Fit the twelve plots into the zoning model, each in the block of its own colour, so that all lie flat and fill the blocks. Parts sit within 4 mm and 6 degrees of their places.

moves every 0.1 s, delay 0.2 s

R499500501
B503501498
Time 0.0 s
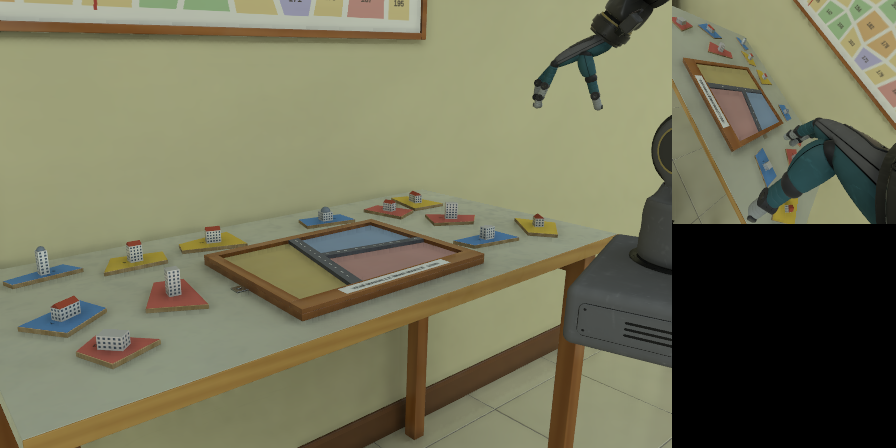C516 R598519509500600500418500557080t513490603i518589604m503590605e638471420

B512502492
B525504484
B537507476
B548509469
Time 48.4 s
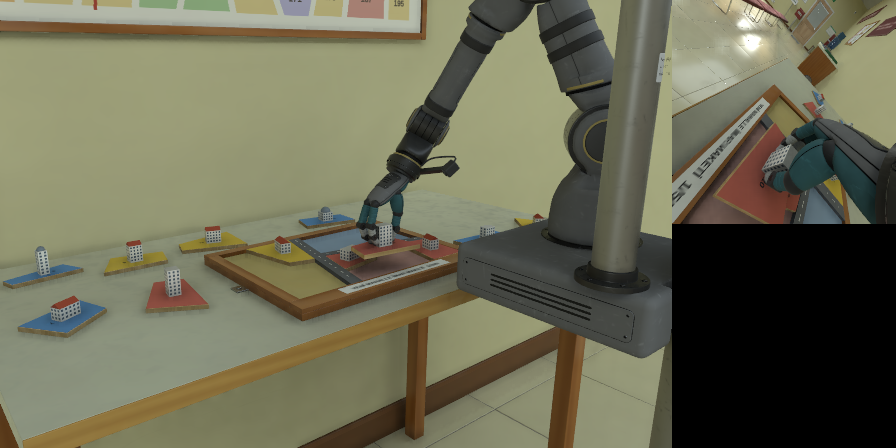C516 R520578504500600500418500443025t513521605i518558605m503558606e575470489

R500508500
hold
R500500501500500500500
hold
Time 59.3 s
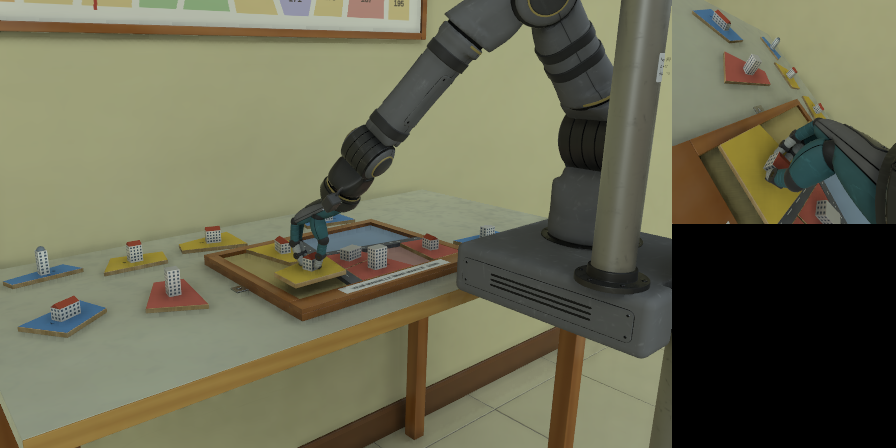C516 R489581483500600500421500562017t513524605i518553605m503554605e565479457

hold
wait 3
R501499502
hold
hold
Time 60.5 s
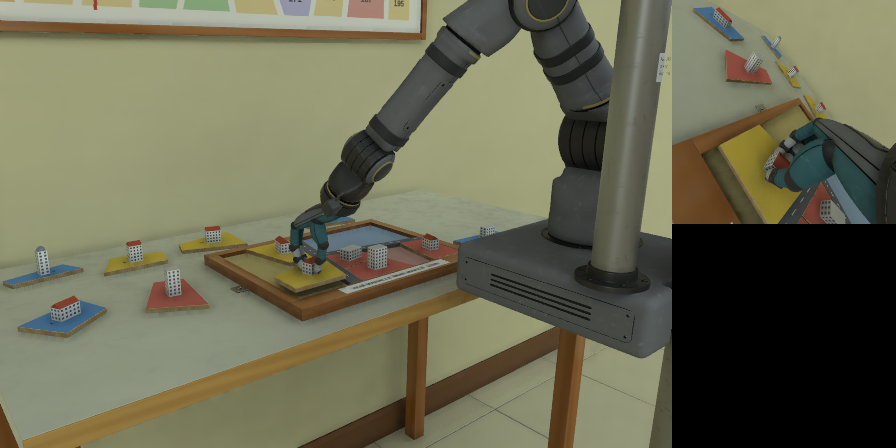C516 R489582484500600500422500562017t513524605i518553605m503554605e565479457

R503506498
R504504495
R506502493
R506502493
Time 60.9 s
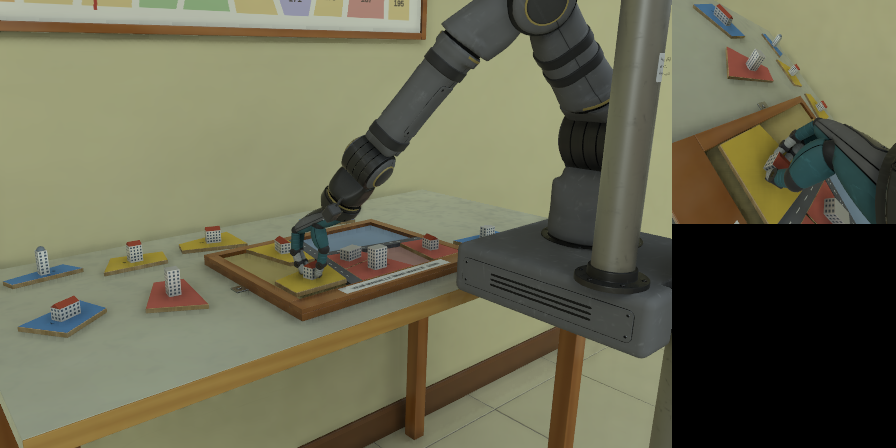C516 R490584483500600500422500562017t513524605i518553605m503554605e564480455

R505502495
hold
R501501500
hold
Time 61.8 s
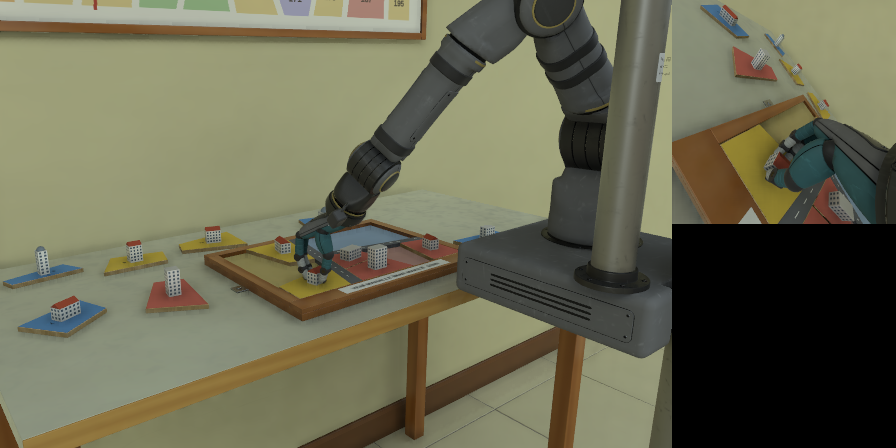C516 R491585481500600500422500562017t513524605i518553605m503554605e565481452

R501495501t500498500i500501500m500501500
R501486501t500498500i500502500m500502500
R500477501t500497500i500502500m500503500
R500469501t500496500i500504500m500504500
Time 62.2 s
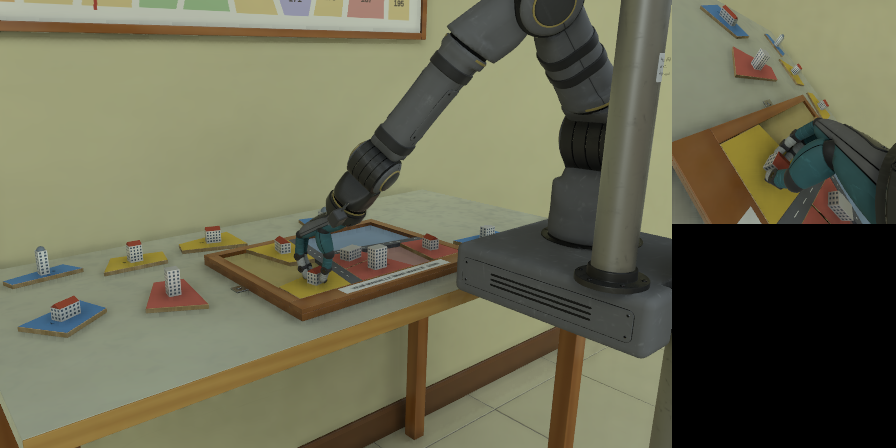C516 R491584481500600500422500562020t513523605i518555606m503556606e566480453

R500468501t500497500i500503500m500503500
R501476501
R501487501
hold
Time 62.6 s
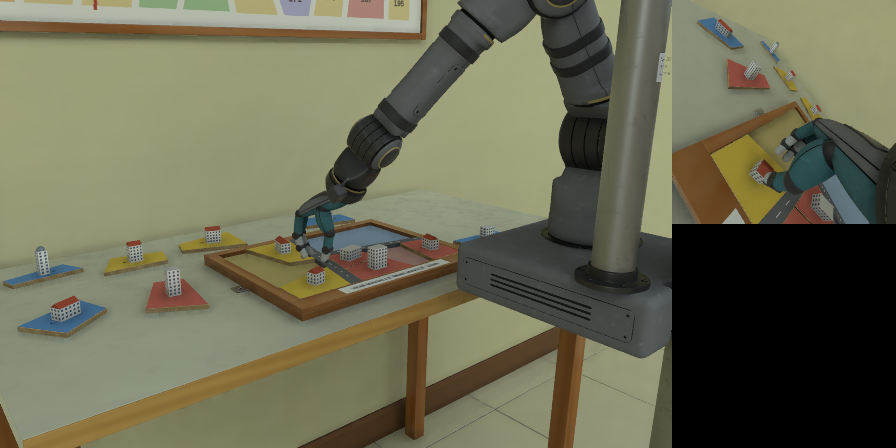C516 R491574481500600500422500562027t513520605i518559606m503559606e571474459

Rt500501500
Rm501499500
hold
B501502500
B503509500
B506520500
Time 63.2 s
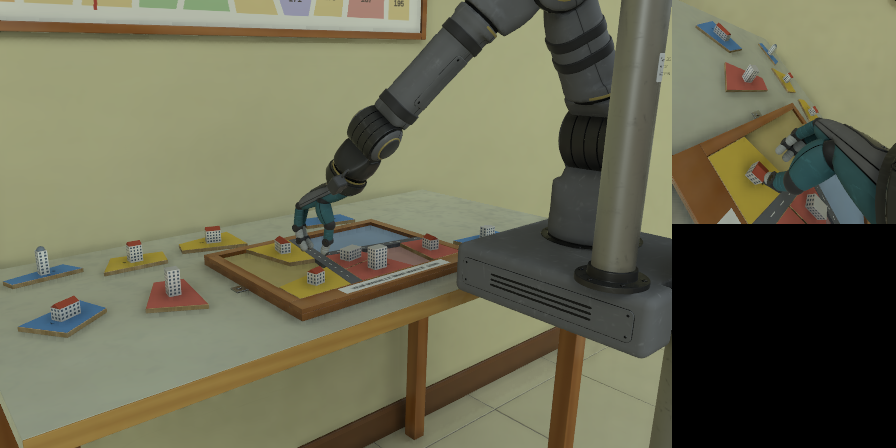C516 R491573481500600500422500562026t513520605i518559606m504558606e571473460

B510531499
B513541499
B516549499
B518555499
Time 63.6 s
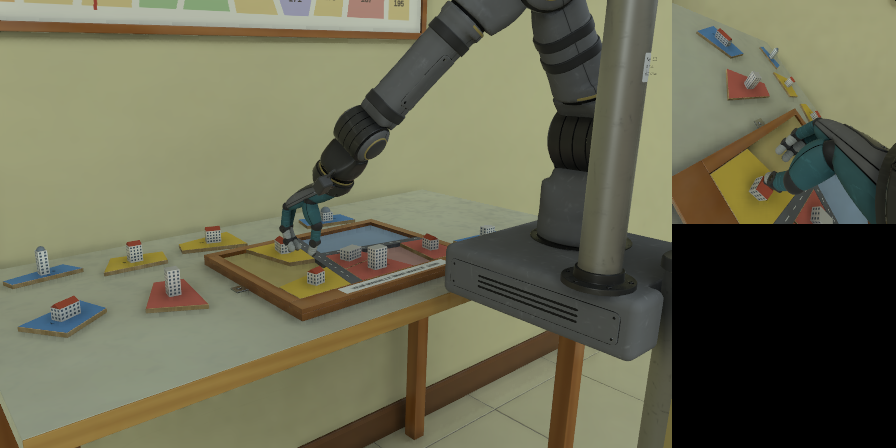C516 R482573477500600500422500562026t513520605i518559606m504558606e559473456

B520560499
B521563499
B522565499
B521565499
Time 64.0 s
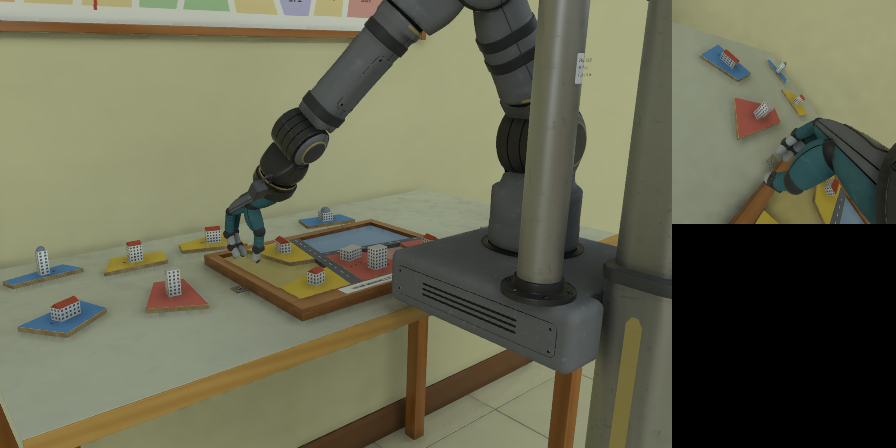C516 R458573469500600500422500563026t513520605i518559606m504558606e535473447

B520562499
B519558499
B518552499
B515545499
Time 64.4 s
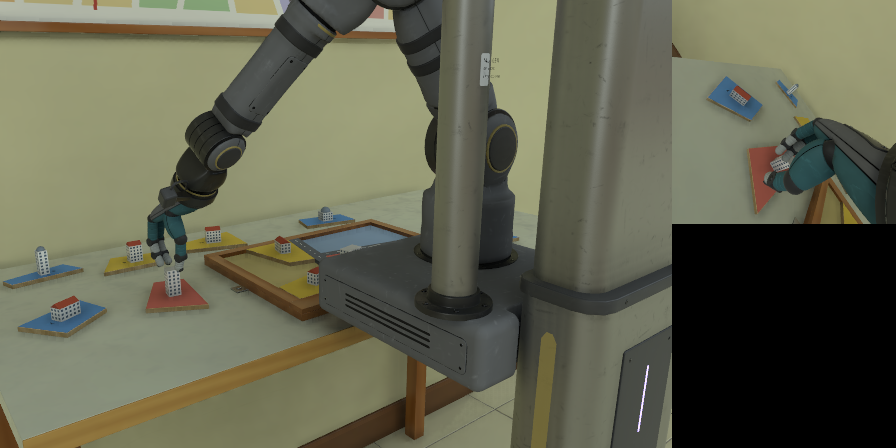C516 R431573460500600500422500563026t513520605i518559606m504558606e509473438

B511536500
B508525500
B505514500
hold
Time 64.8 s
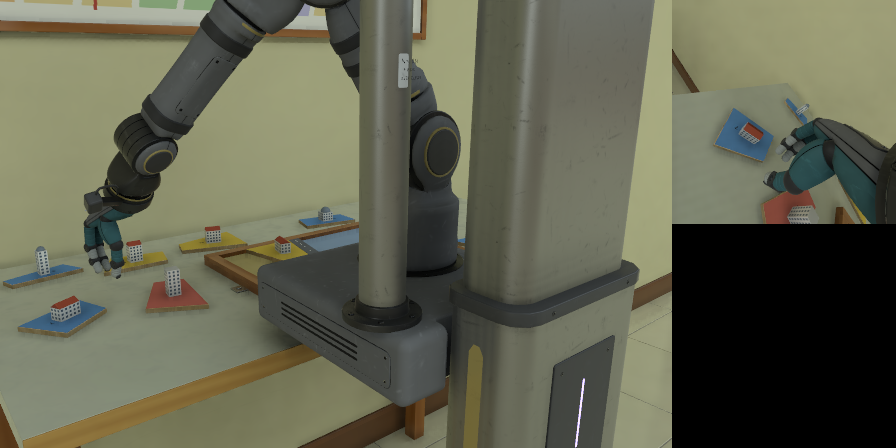C516 R414573455500600500422500563026t513520605i518559606m504558606e493473433

hold
hold
hold
R498501514500502500500t500499500m500501500
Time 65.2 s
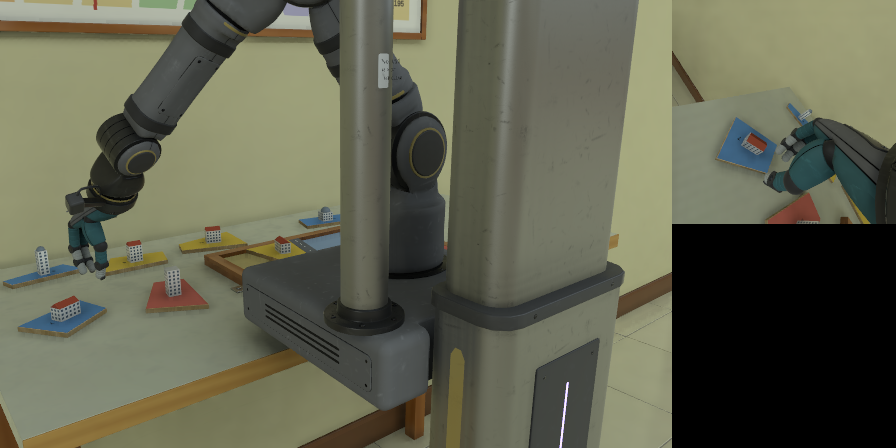C516 R412573454500600500422500563026t513520605i518559606m504558606e492473433

R497501529500503500500t500498500i500502500m500502500
R495502546500505500500
R493502556500506500500
R492502562500507500500
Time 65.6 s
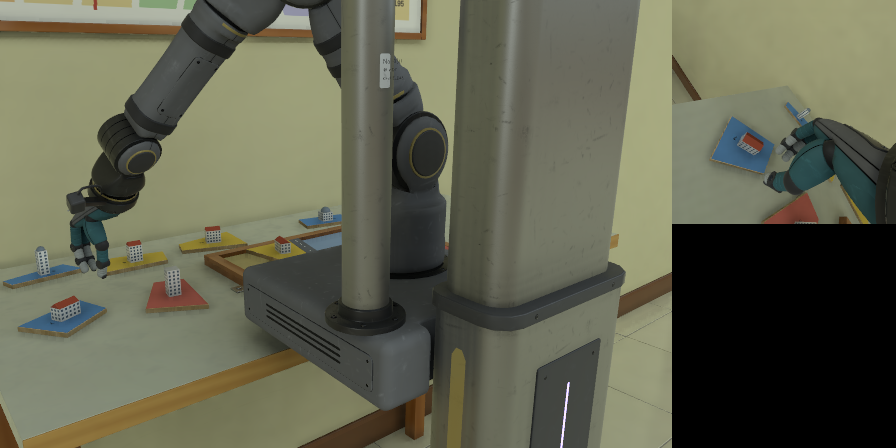C516 R411573459500600500424500565028t513519605i518560606m504559606e490474435

R492502565500507500500
R493502566500508500500
R493503566500508501500
R493503565500507501500
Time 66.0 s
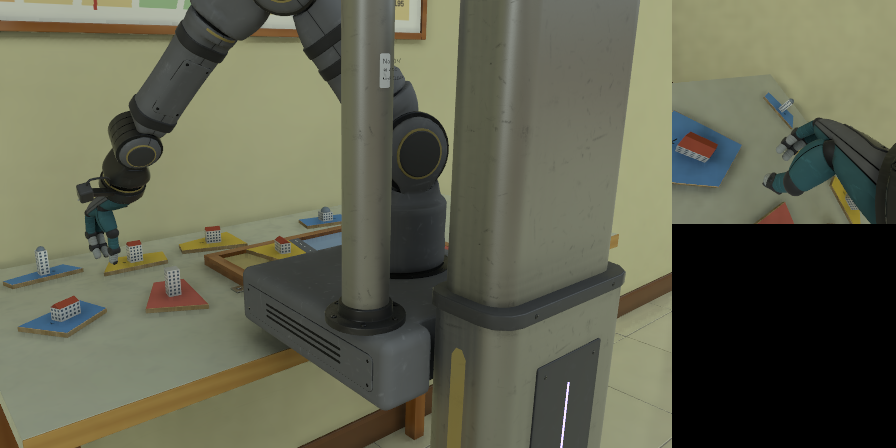C516 R408574480501600500429500570029t513518605i518561606m504560606e483476444

R492503564500507501500
R493502563500507500500
R493502559500507500500
R495503549500506500500
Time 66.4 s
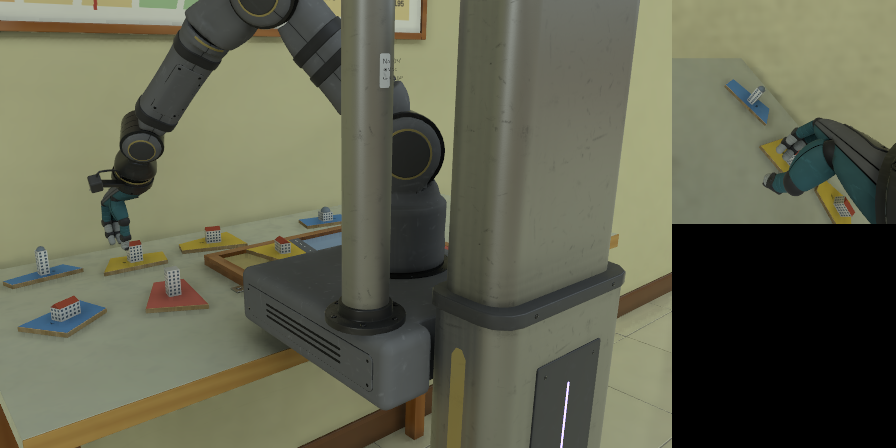C516 R406575501500600500435500576029t513518605i518561606m504560606e478480456

R496504537500504501500
R498503523
hold
hold
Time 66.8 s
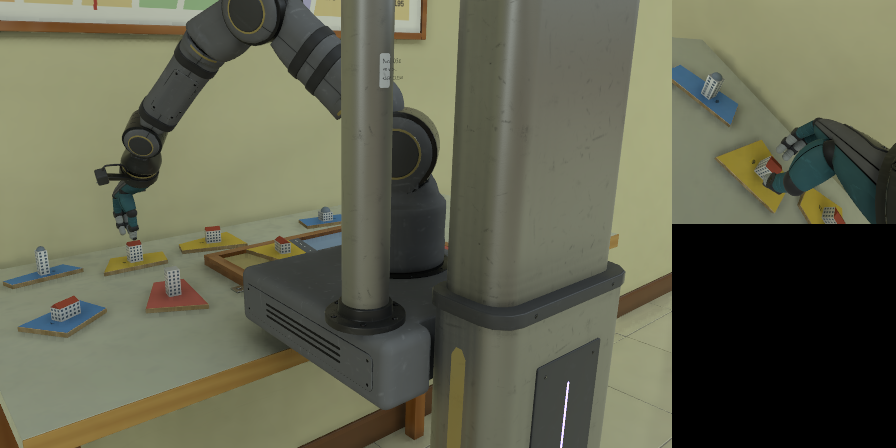C516 R404577517501600500441500580029t513518605i518561606m504560606e475485464

hold
hold
R501511501
R501523501t500502500i500498500m500498500
R501530501
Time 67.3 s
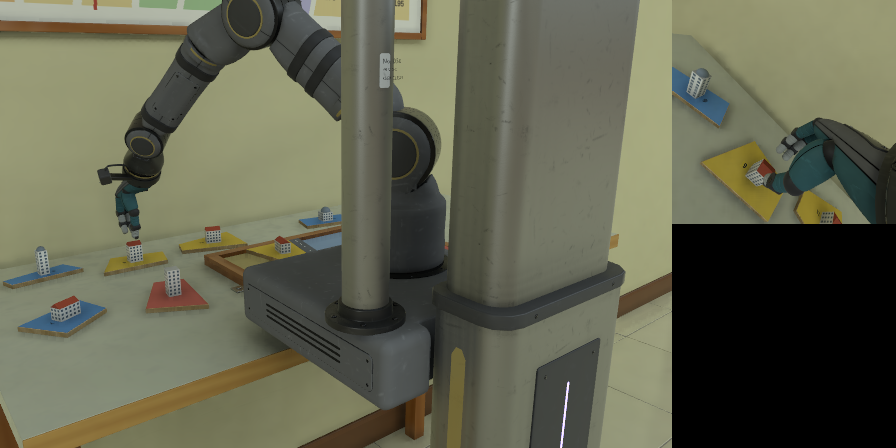C516 R404577519500600500441500581029t513518605i518561606m504560606e475485465

R501527501t500504500i500496500m500496500
R501519501t500506500i500494500m500494500
R501512501t500506500i500494500m500494500
R501506501t500506500i500493500m500494500
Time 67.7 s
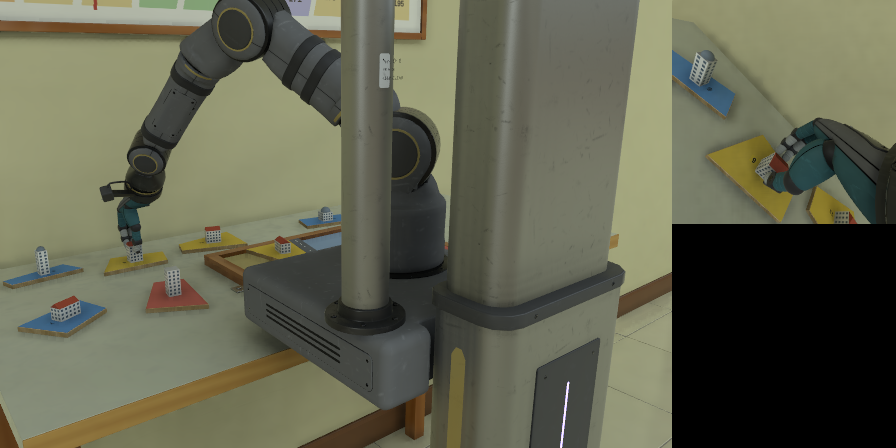C516 R404586519500600500441500580024t513521605i518558606m504557606e471490464

Rt500501500i500493500m500499500
Rt500504499i500497499m500498499
Rt500507498
R501500500
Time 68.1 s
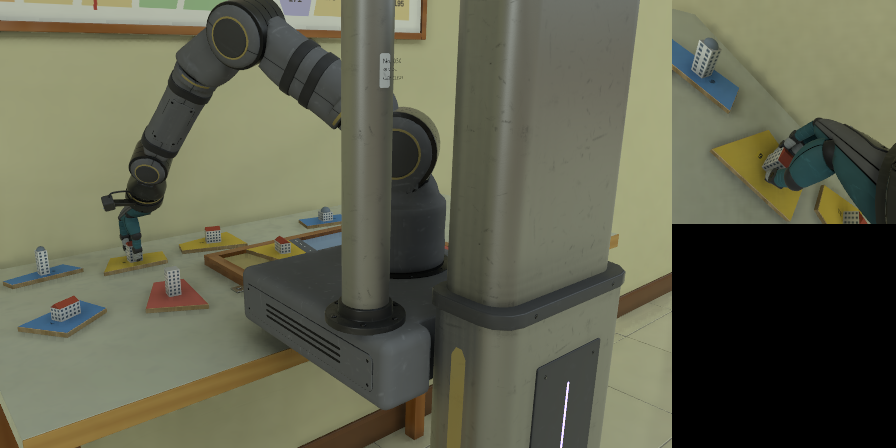C516 R404588519500600500441500580017t513523605i518553606m504554606e470491464

R501496500t501506498
R501487501i499497499
R501477501
R503475502500498500500
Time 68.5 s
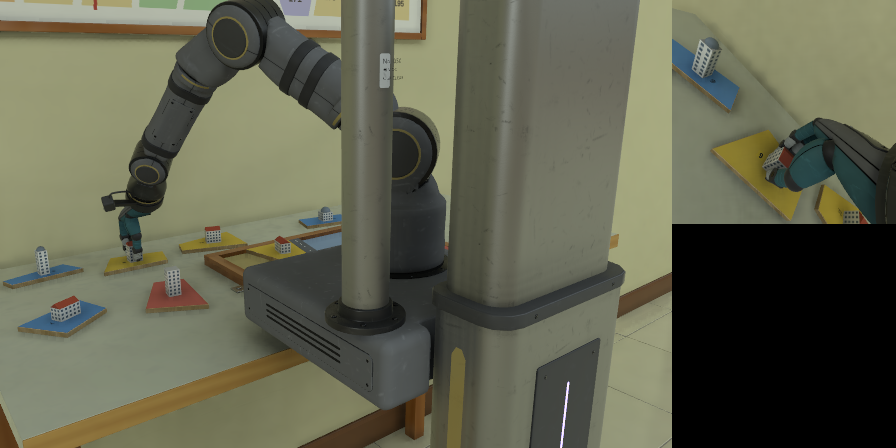C516 R404588519500600500441500580017t513525605i518554606m504554606e471490464

R507479503500495500500
R513488505500490500500
R519494507500486500500
R524498508500481500500
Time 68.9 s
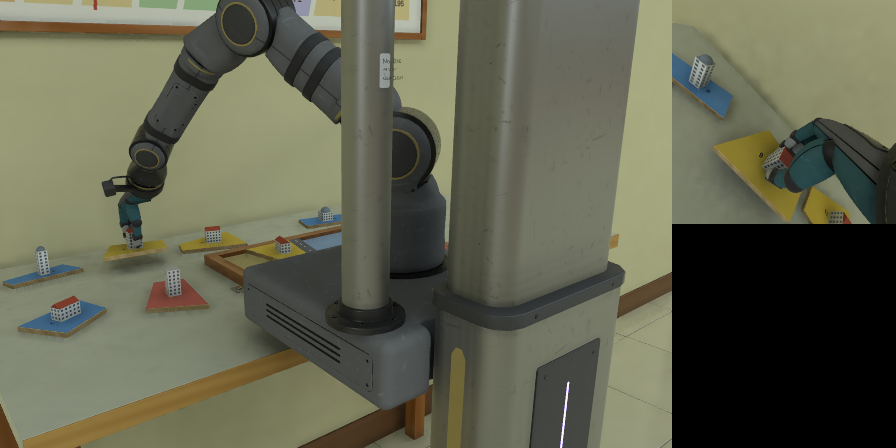C516 R405581520500600500438500578017t513525604i517554606m504554606e476485466

R527499508500478500500
R529500507499476500500
R530500506499476500500
R530499505499476500500t499505499i500496499m500497499
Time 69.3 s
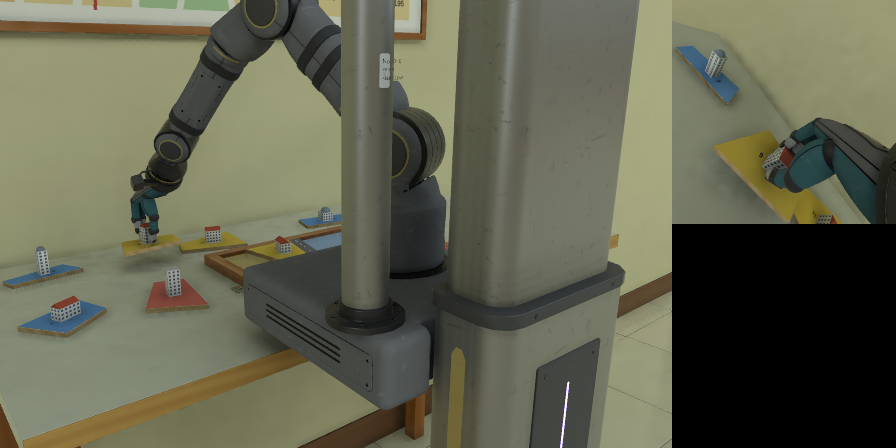C516 R413580522500600501422500563017t513525604i517554606m504554606e486481477

R529498503500475500500
R529498502500475500500
R528498501499475501500
R528498500499475501500
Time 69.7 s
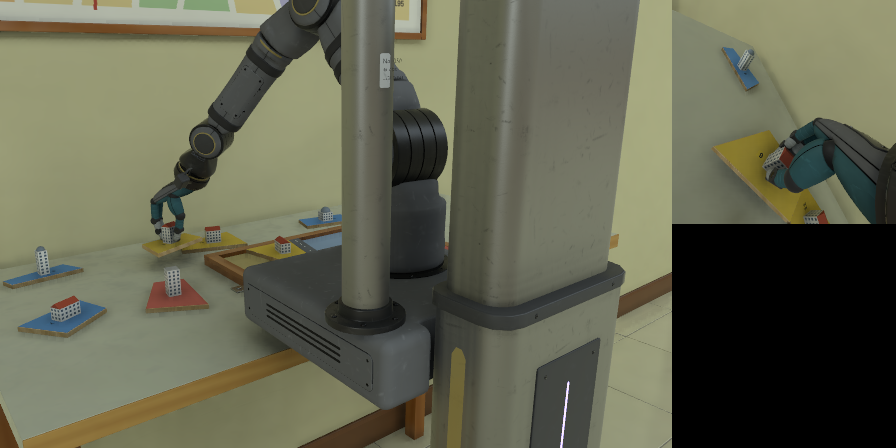C516 R423581523501600501408501539017t512524604i517553606m504554606e503482492

R528498500499476501500
R528498498499476501500
R528498496499475500500
R527498495499475500500
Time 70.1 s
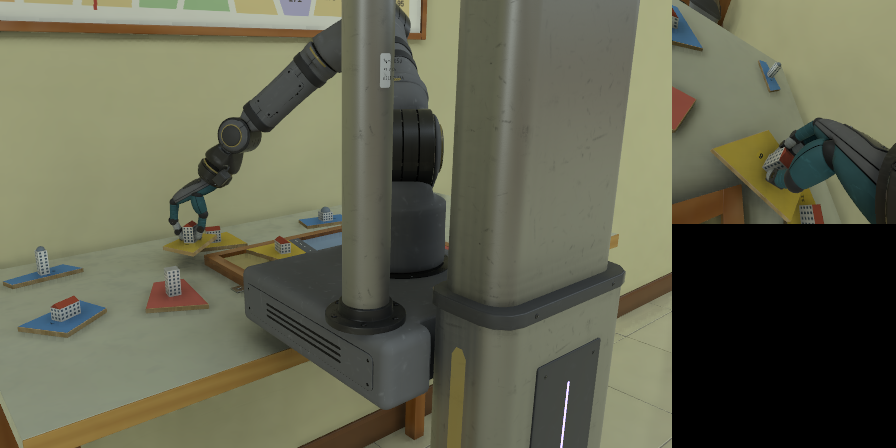C516 R433580523501600501401500511017t512524605i517553605m504553606e523491504

R527499493499475500500e539535512
R527500492499476500500e535532508
R527500490499476500500
R527500489499476500500
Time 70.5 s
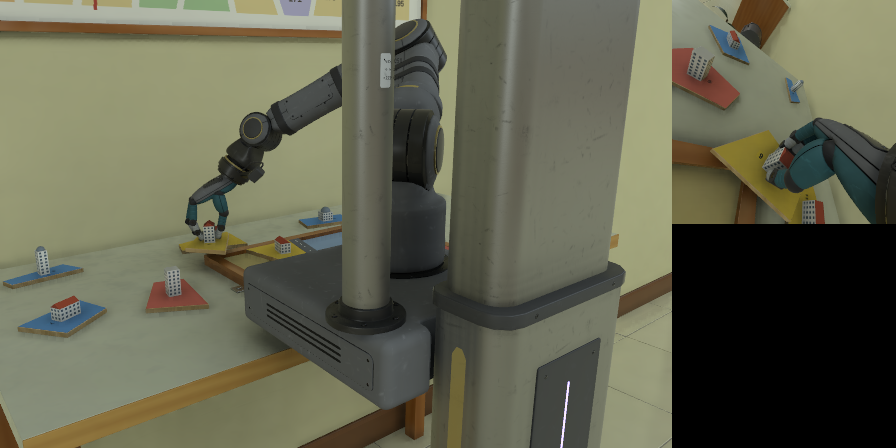C516 R442580521500600501402500482017t512524605i517553605m504553606e537502508

R526500488499475500500
R526500486500475500500
R526500485500475500500
R525499484500476499500
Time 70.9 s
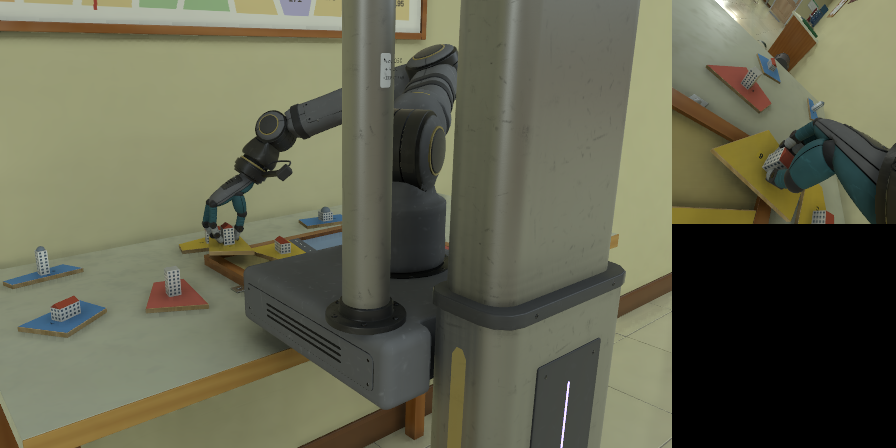C516 R451580517500600501411500455017t512524605i517553605m504553606e545509509

R524500484499477499500
R520500485499481499500
R516501488499485500500
R509503493500491500500
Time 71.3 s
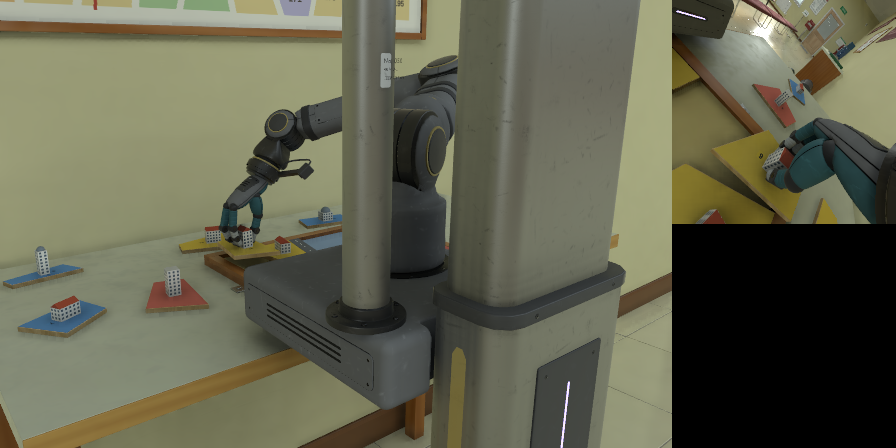C516 R459580512500600501427500432017t512524605i517553605m504553606e549512508

R504506497t501505499
R501506499
hold
R500501500
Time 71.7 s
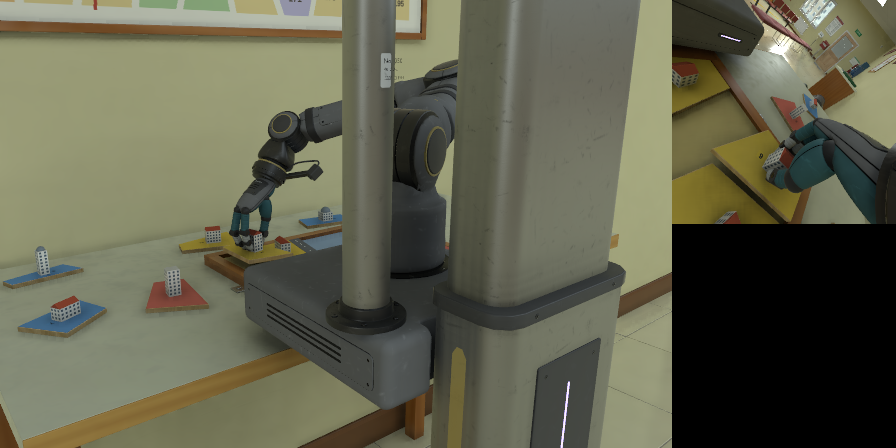C516 R463581509499600501434500425017t512524605i517553605m504553606e549513508

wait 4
R499500500
hold
hold
hold
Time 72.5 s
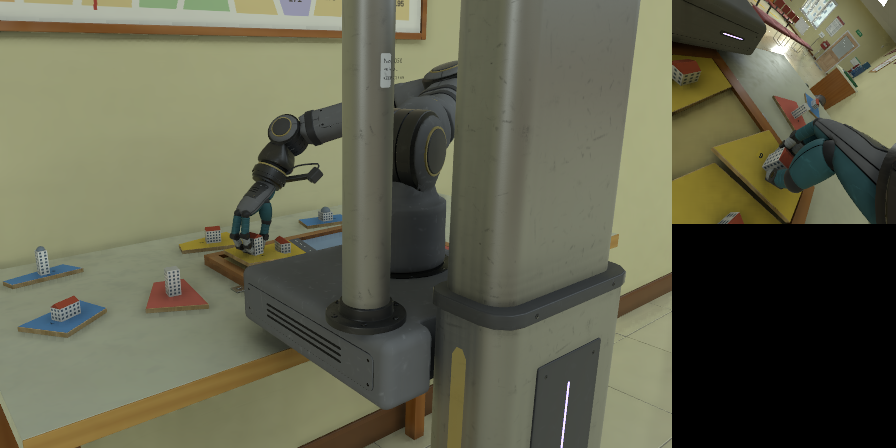C516 R462582509500600501434500425017t513524605i517553605m504553606e549514508

R500500499500499500500
R499502499
R499505499500498500500
R499507500
R498506502
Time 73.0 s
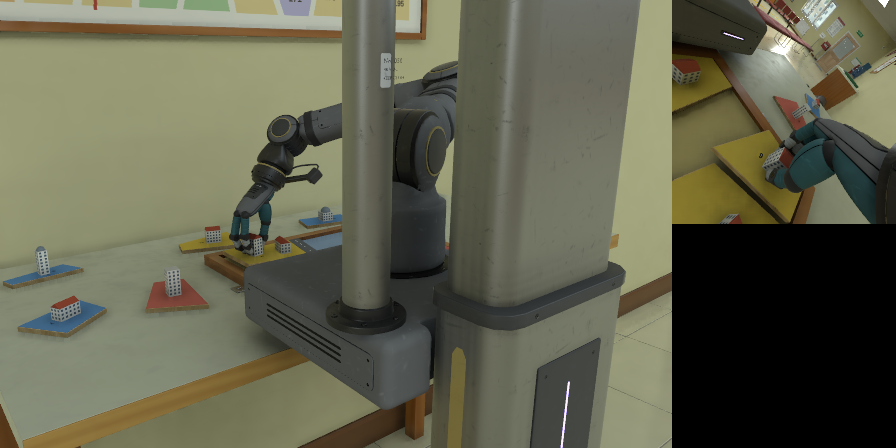C516 R462583509500600501435500424017t513524605i517553605m504553606e549514508

R496504505
R494502507
R493502508
R495502506
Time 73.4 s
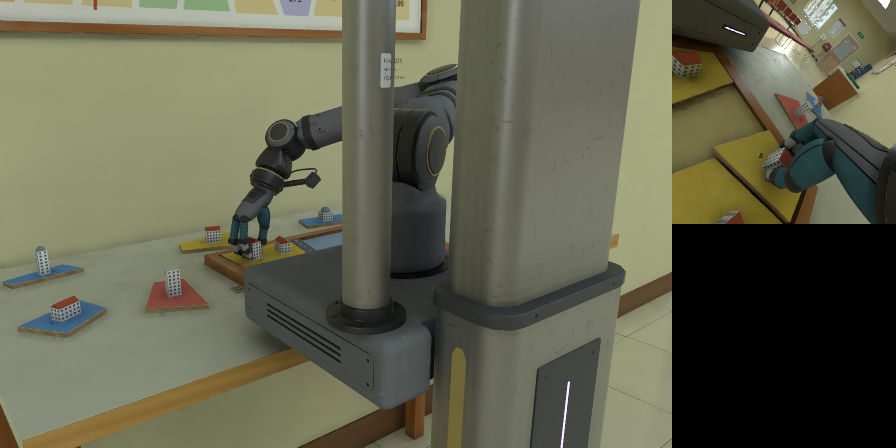C516 R461584510500600501436500423017t513524605i517553605m504553606e547515509

R497502503
hold
hold
hold
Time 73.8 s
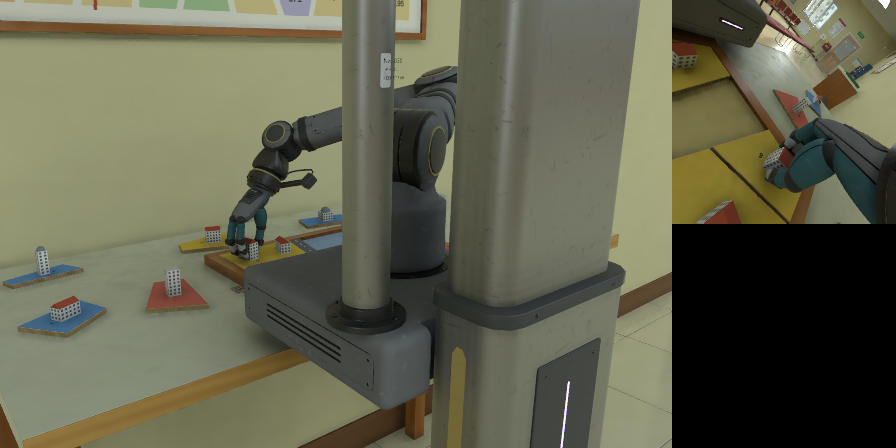C516 R460585511500600501436500423017t513524605i518553605m504553606e546516510

R500501501t500503500i500498500m500499500
Rt499500500i500500501m500500501
R500499500t500499500i500501500m500501500e501503500
R500495500t500498500i500502500m500502500
R500484500t500498500i500502499m500503499
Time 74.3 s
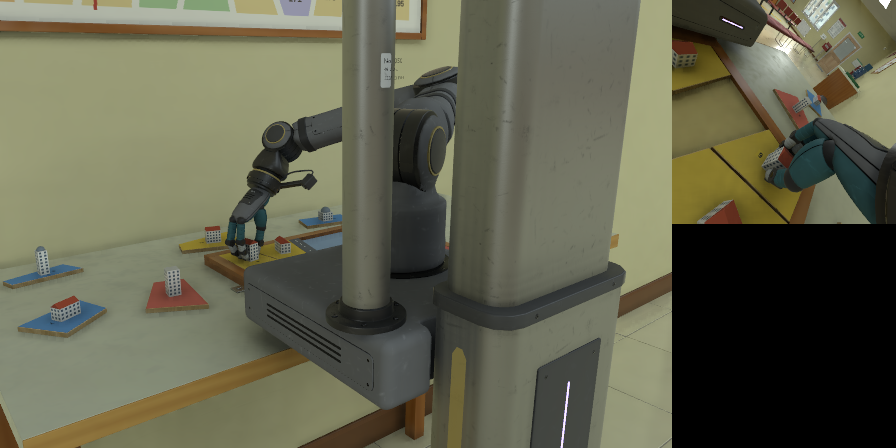C516 R460585511500600501436500424018t513523605i518554606m504554606e546516510

R499473500t500497500i500503500m500503500
R498469500500501500500t500497500i500505500m500505500
R496472500499502499500t500499500i500502500m500502500
R491481499499505500500i500502500
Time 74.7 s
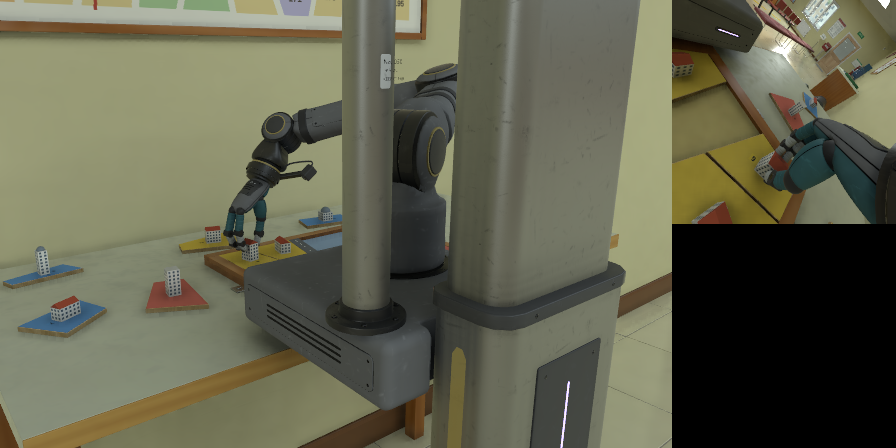C516 R459578511500600501435500424024t513520605i518557606m504557606e546513509

R484489499500509500500
R474496497500514500500
R466499496500518500500
R459500496500521500500
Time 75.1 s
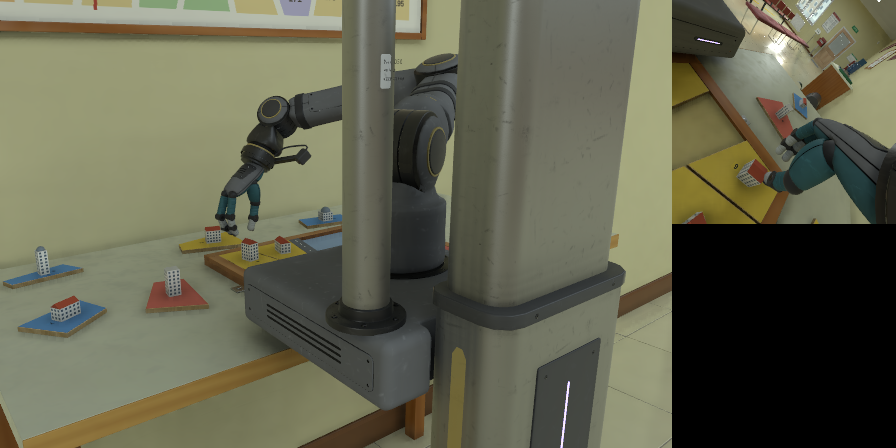C516 R455573511500600501429500430026t513520605i518559606m504558606e544510509

R456499496500523501500e473487503
R455499495500523501500
R455499495500524501500
R455500495500524501500
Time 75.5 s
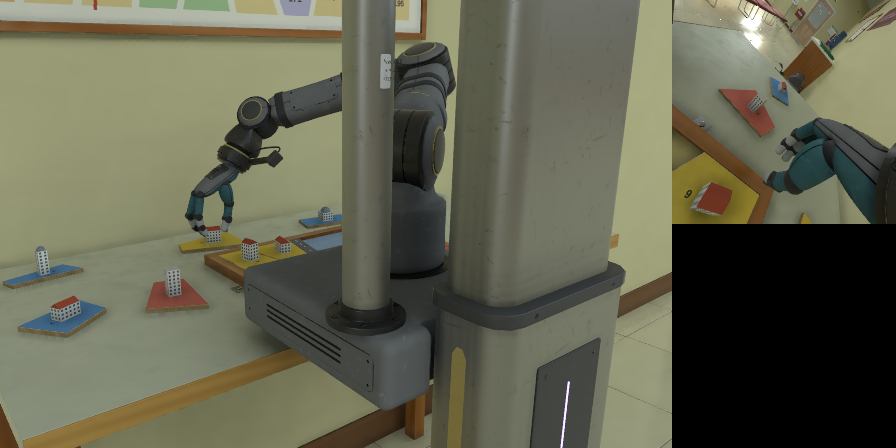C516 R441573509501600500413501450026t513520605i518559606m504558606e535505510

R454500495501524500500
R454500495501524500500
R454500496501524501500
R454500496500524501500
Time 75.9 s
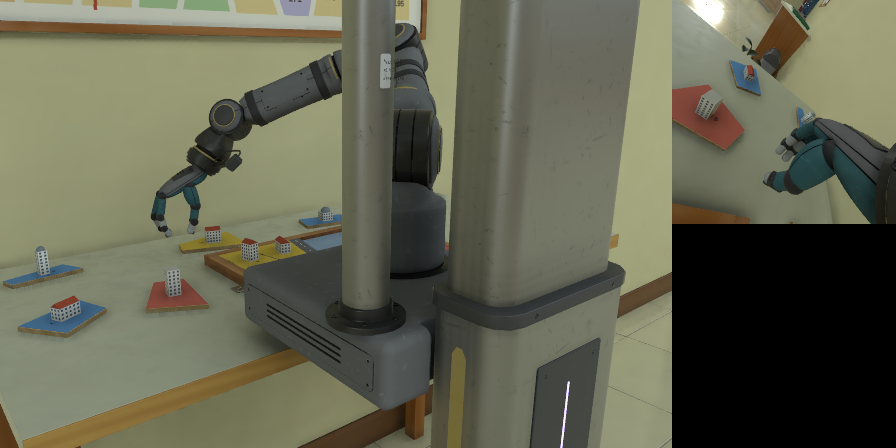C516 R425574508501600500403501476026t513520605i518559606m504558606e521497507

R454499496501524501500
R454499495501524501500
R454498495501525501500
R454498496501525501500
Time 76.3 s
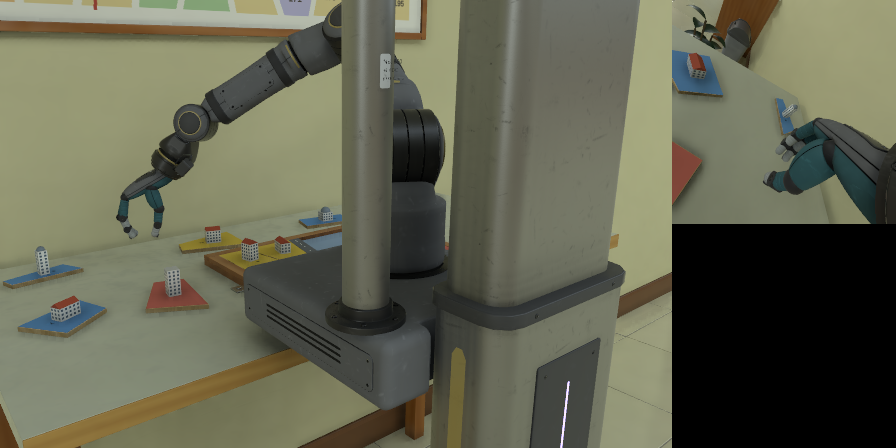C516 R410574506501600500400501503026t513520605i518559606m504558606e503489499

R454497496501525501500
R454497496501524501500e454505464
R454497496501524501500
R455498496501524501500
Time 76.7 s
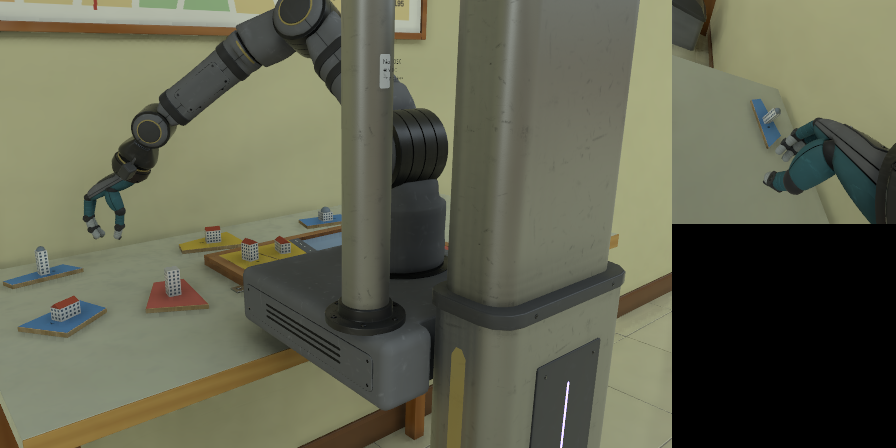C516 R394574504501600499405501532026t513520605i518559606m504558606e486487486

R455499496501524500500
R456500496502524500500
R458500496502522500500
R465501496502519501500
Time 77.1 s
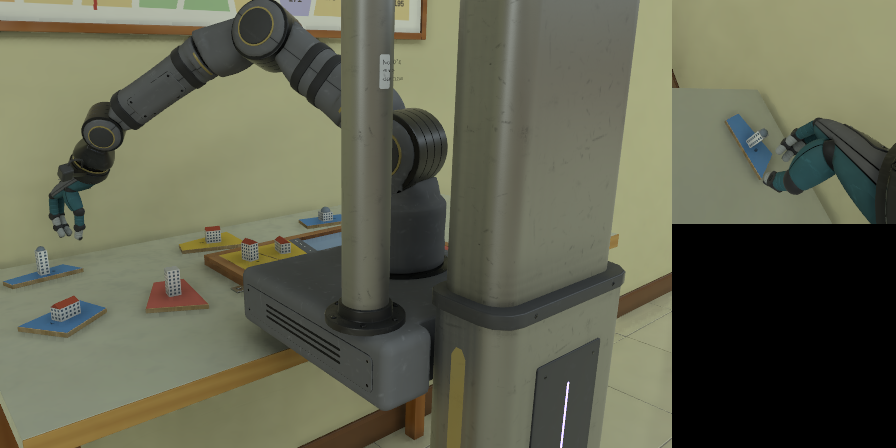C516 R379573503501600499417501556026t513520605i518559606m504558606e473495477

R474502497501514501500
R485502499501509500500
hold
hold
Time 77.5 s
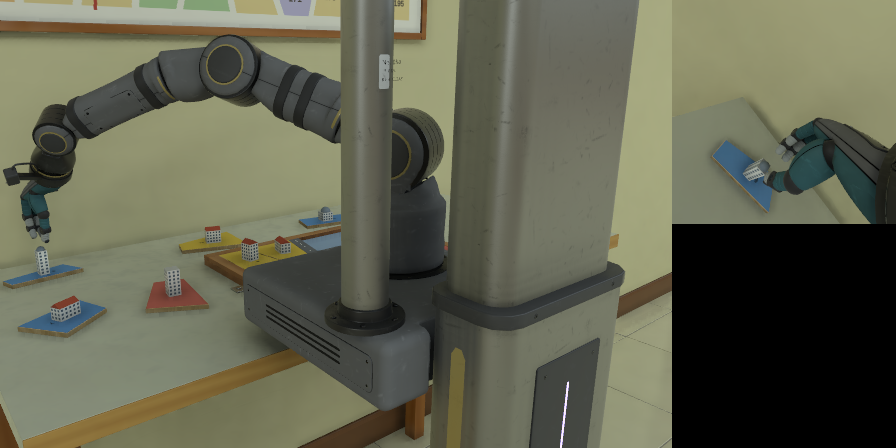C516 R368574502500600500429500571026t513520605i518559606m504558606e464507472

hold
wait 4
R502499501
hold
hold
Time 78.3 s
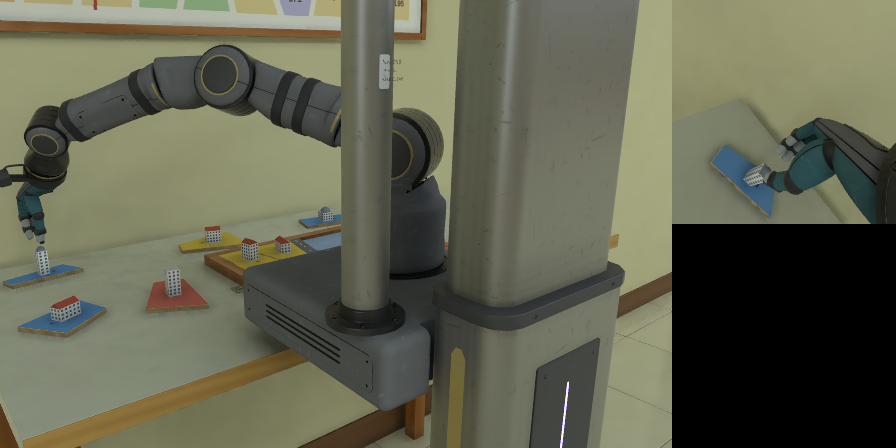C516 R368574502501600501430500571026t513520605i518559606m504558606e463508471

hold
hold
R503508500
R504518500
R504527500
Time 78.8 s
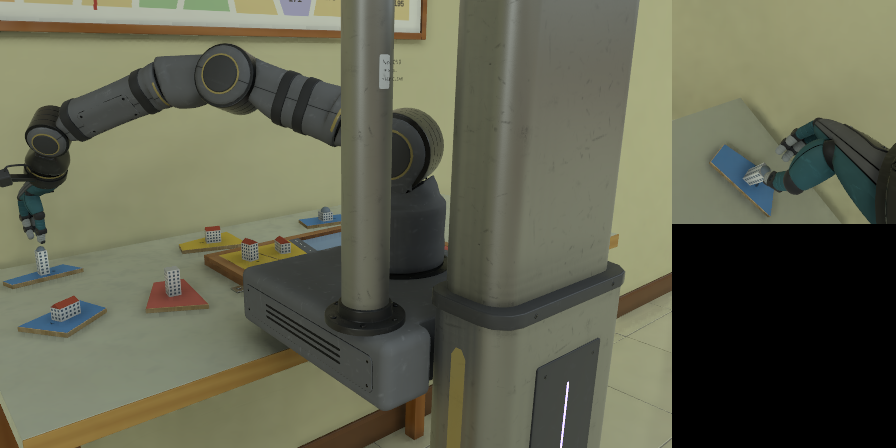C516 R368574502501600501430500572026t513520605i518559606m504558606e463507471

R503530500500499501500t500502500i500498500m500498500
R502528500
R501523500t500504500i500496500m500496500
R501516500t500506500i500493500m500494500
